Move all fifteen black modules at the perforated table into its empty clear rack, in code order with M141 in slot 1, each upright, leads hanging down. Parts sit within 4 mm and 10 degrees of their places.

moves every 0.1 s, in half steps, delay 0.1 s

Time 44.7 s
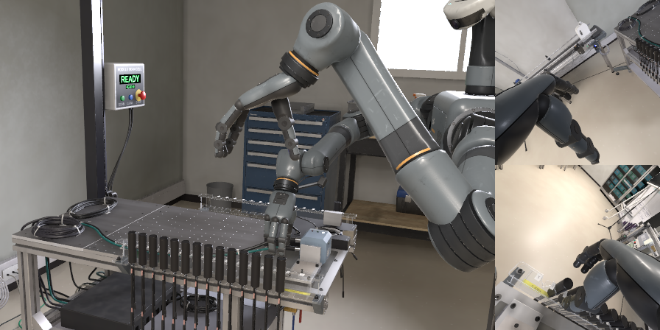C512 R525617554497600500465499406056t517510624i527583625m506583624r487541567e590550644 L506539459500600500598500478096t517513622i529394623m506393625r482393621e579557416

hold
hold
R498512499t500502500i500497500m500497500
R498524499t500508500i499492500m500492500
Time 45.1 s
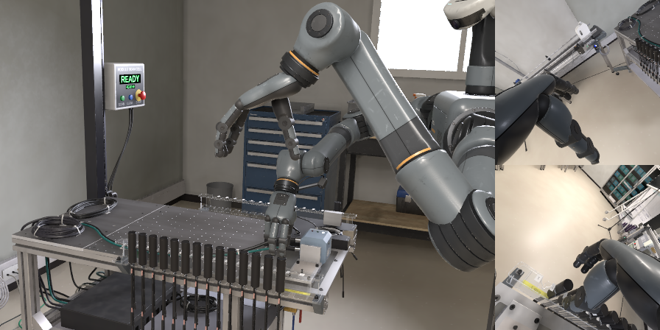C512 R525618554497600500465499406055t517511624i527583625m506582624r487541567e589551644 L506538459500600500598500478096t517513622i529394623m506393625r482393621e579557416

R500536500498500499500t500511500i499488500m500488500
R500542500t500511500i499488500m500488500
R501538498t500511500i499488500m500488500
R500528500t500511500i499489500m500489500
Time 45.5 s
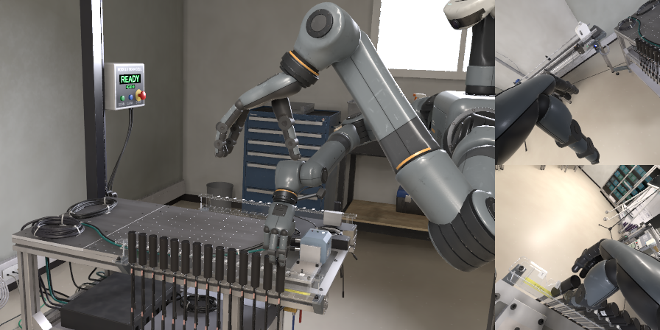C512 R525626554498600499465499406028t517523624i525568625m506568625r487541567e589555643 L506539459500600500598500478096t517513622i529394623m506393625r482393621e579557416

Rt500510500i499494500m500495500
R501504498t500500499i500499499m500500499
R497496490t502513496i499493498m500495498r500500499
R492490481t503523491i499487495m500490495r500500497
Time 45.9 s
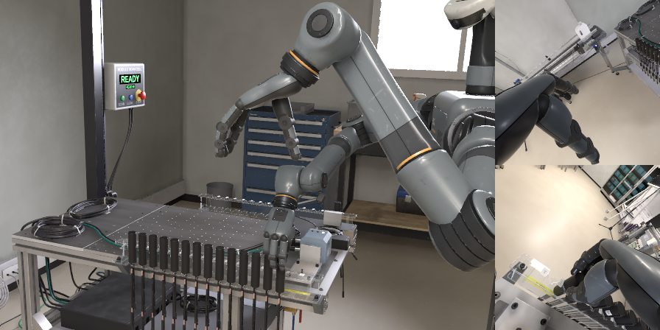C512 R525627552498600499465499406019t517528623i525564625m506563624r487541566e589556642 L507538459500600500598500478096t517513622i529394623m506393625r482393621e579557416

R488488473t504530488i499484494m500486494
R489492471t504529488i499483494r500500497
R489494471t504531487i498481493m500484493r500500497
R489494474r500500497
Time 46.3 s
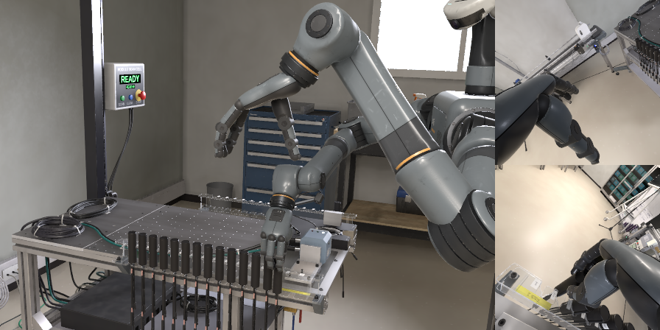C512 R522626547498600499465499406017t517530623i525564625m506562624r487541562e585557638 L506539459500600500598500478096t517513622i529394623m506393625r482393621e579557416

R491496473t503530488m500485493r500500497
R491498476t503528489i499482494m500486494r500500497
R495500486t503526490i499483494m500487494
Rt504525491i499484495m500488495r500501498
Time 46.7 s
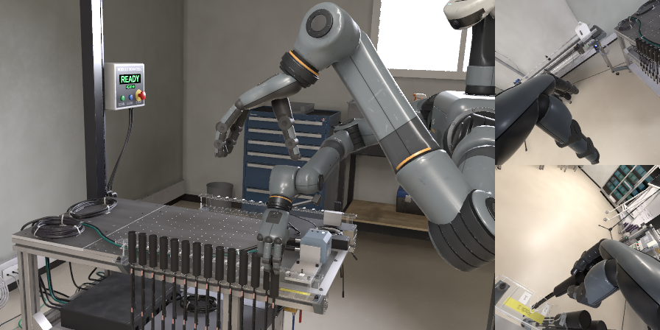C512 R520625542498600499465499406017t516529623i525564625m506562624r487541559e582558635 L506539459500600500598500478096t517513622i529394623m506393625r482393621e579557416

Rt503523492i499485495r500501498
Rt503522492i499486495m500489495
Rt503521493r500501499
Rt503520494i499486496m500490496
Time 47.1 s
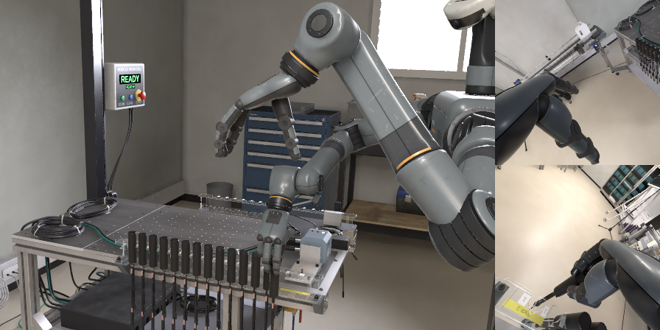C512 R521625542498600499465498406017t516529623i525563625m506562624r487542557e582558635 L506538459500600500598500478096t517513622i529394623m506393625r482393621e579557416

Rt503522493
hold
hold
hold
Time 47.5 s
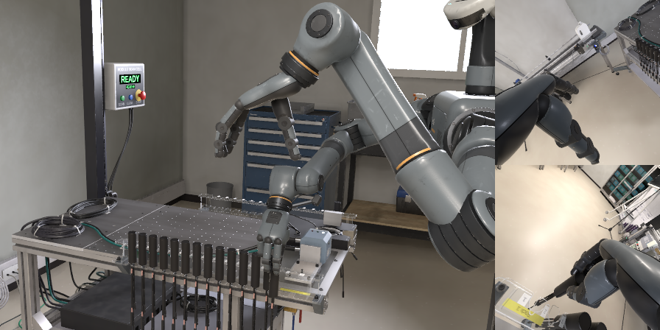C512 R521625542498600499465498406017t516529623i525563625m506562624r486542557e582558635 L506539459500600500598500478096t517513622i529394623m506393625r482393621e579557416

hold
hold
hold
hold
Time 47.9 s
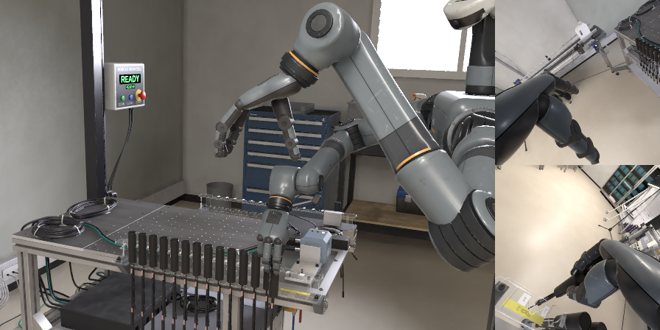C512 R521625542498600499465499406017t516529623i525563625m506562624r486542557e582558635 L506539459500600500598500478096t517513622i529394623m506393625r482393621e579557416

Rt503521493
hold
hold
R500490497500502500500i499487495
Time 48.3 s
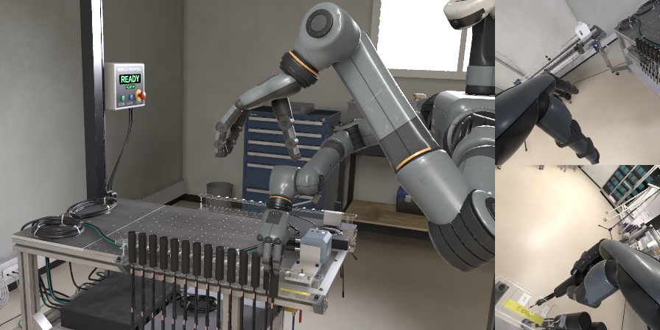C512 R521625542498600499465498406017t517528623i525563625m506562624r486542557e582558635 L506539459500600500598500478096t517513622i529394623m506393625r482393621e579557416

R498474496497502500500t503522493
R496450492496506499500
R496428489496510499500e494466508
R497408490496516499500t503524492i499486495m500490496e496458512
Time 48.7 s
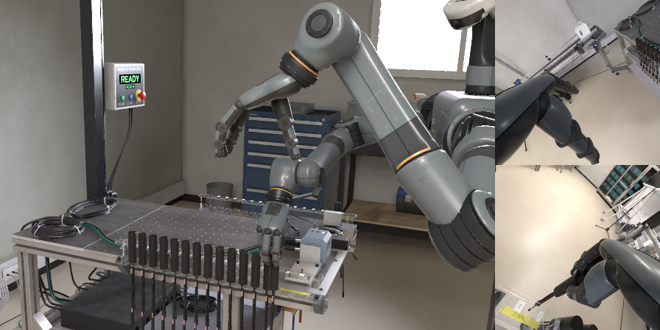C512 R520615541498600497461496408017t517528623i525563625m506562624r486542557e582554636 L506539459500600500598500478096t517513622i529394623m506393625r482393621e579557416

R501396496498524499500e502464514
R501388498500528500500i499485495e503462515
R502386501500530500500m500489495
R502388501500530500500
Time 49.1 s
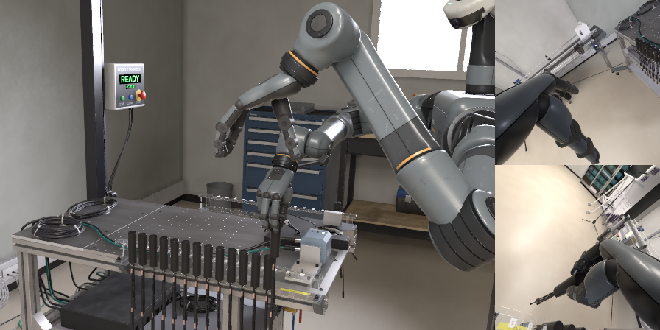C512 R520589540498600496441495420017t517529623i525563625m506562624r486542557e582546639 L506539459500600500598500478096t517513622i529394623m506393625r482393621e579557416

R502386501500532500500
R502390501500530500500
R503388500500530500500
R504388505500532500500e494438495
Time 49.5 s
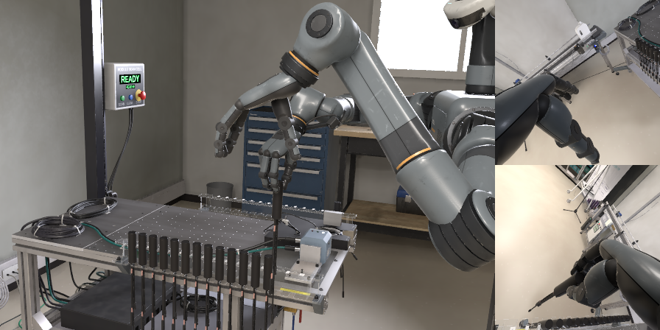C512 R521567540497600496426495433017t517529623i525563625m506562624r486542557e581536639 L506539459500600500598500478096t517513622i529394623m506393625r482393621e579557416

R505390514500534500500
R508396526498536499500
R511406541498538499500
R515424559500538500500
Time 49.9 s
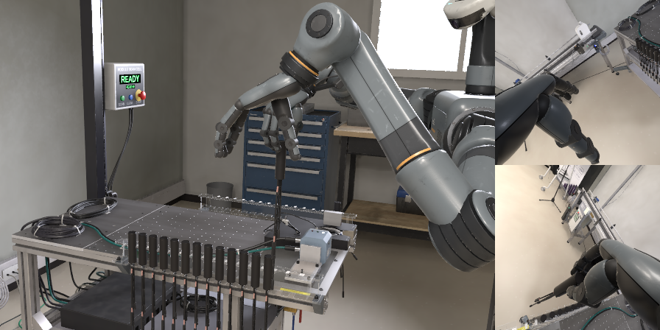C512 R523545546496600495410495456017t517529623i525563625m506562624r486542557e583524640 L506539458500600500598500478096t517513622i529394623m506393625r482393621e579557416

R518440572500538500500
R522458587500538500500
R523472601500538500500e573476543
R521488607501536498500
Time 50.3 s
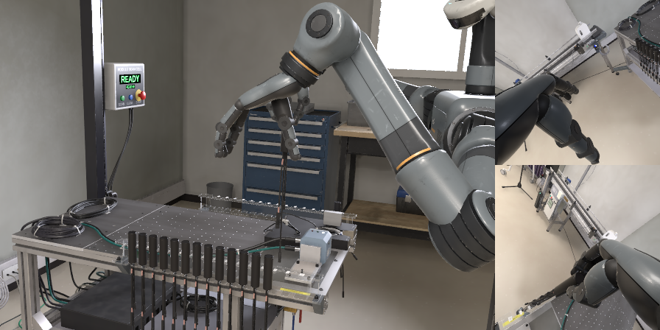C512 R527535564495600496402494483017t517529623i525563625m506562624r486542557e595518648 L506539459500600500598500478096t517513622i529394623m506393625r482393621e579557416

R519496610501534498500
R511502611500534497500
R495502612501532498500
R483502611501530498500
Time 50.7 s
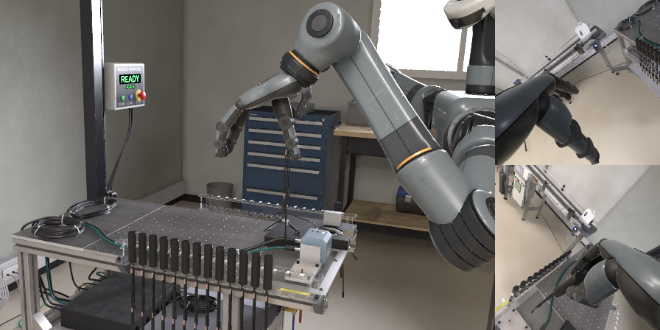C512 R529535591494600497401495511017t517529623i525563625m506562624r486542557e613516655 L507538459500600500598500478096t517513622i529394623m506393625r482393621e579557416

R473500608500530500500
R467500609500530500500
R467500609500528500500
R470502608500528500500
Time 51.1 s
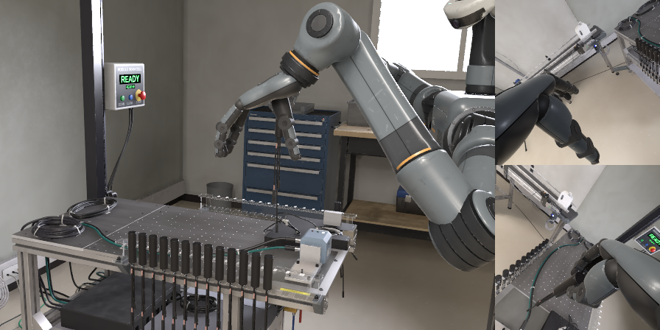C512 R522535612494600497405495530017t517529623i525563625m506562624r486542557e621516657 L506539459500600500598500478096t517513622i529394623m506393625r482393621e579557416

R476500607501530498500e516496502
R485500609501532498500
R495498609502532501500
R509500610502534501500
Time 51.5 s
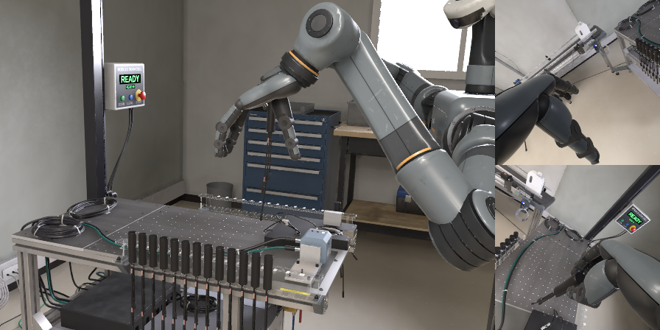C512 R519535636494600498414496551017t517529623i525563625m506562624r486542557e625516657 L506539459500600500598500478096t517513622i529394623m506393625r482393621e579557416

R521500607500536500500
R537500604500536500500
R551500597500534500500
R565498590500534500500
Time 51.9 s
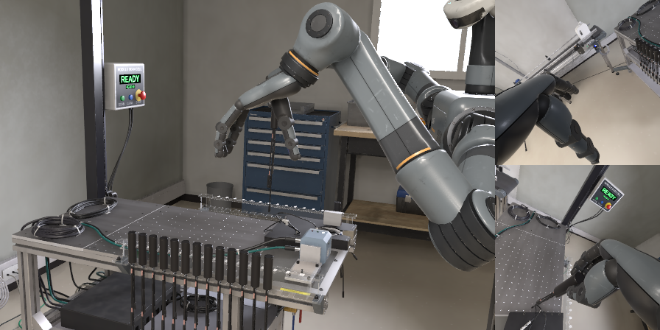C512 R526536659494600498431497572017t517529623i525563625m506562624r486542557e634513657 L506539459500600500598500478096t517513622i529394623m506393625r482393621e579557416

R575498583501534498500
R583500576501532498500
R588500570500530500500
R590500564500530500500e570472468
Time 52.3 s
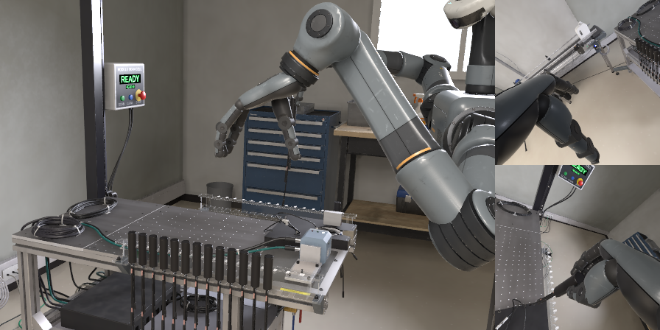C512 R543536676494600500450497587017t517529623i525563625m506562624r486542557e650506652 L506539459500600500598500478096t517513622i529394623m506393625r482393621e579557416

R590500564500530500500e563478467
R590500564500530500500
R591506565500530497500
R588520562500532497500
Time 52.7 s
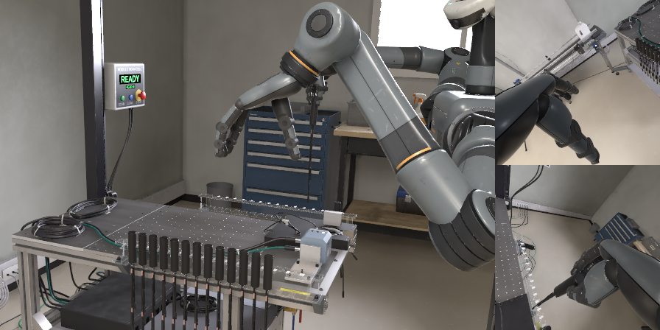C512 R563537690494600501471498596017t517529623i525563625m506562624r486542557e663501645 L506538459500600500598500478096t517513622i529394623m506393625r482393621e579557416

R583536559500534500500
R572560550500534500500
R555582537501532498500
R535596524501528498500
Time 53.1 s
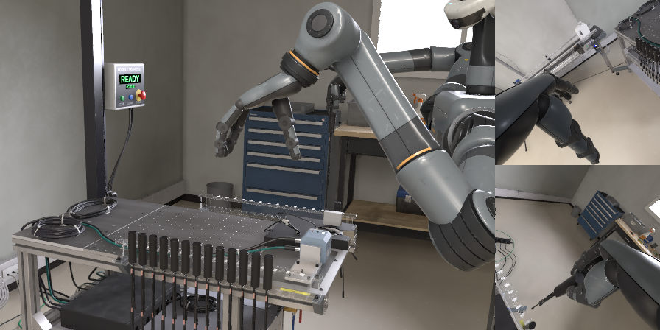C512 R579549701494600501495498600017t517529623i525563625m506562624r486542557e668498639 L507538459500600500598500478096t517513622i529394623m506393625r482393621e579557416

R517606513501524498500
R505608504501520498500
R498610499500518500500
R497610498500518500500
